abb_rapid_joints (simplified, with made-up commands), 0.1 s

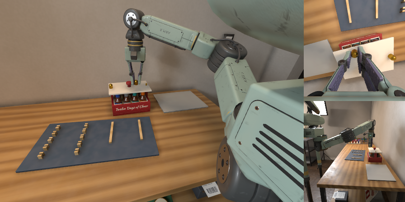R joints 32 108 -76 85 -72 105 -107, 741 127 178, -1 1 -100, 25 97 0, 17. Torso joints 618. Base. Camera 131 222 418, 83 -24 -50, -26 -97 3
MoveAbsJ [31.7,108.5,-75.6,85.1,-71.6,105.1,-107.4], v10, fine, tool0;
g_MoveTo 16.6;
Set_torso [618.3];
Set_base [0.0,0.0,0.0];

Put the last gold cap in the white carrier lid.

MoveAbsJ [32.4,108.1,-76.8,77.7,-74.3,106.1,-115.9], v400, fine, tool0;
g_MoveTo 0.0;
Set_base [-0.1,0.0,0.0];
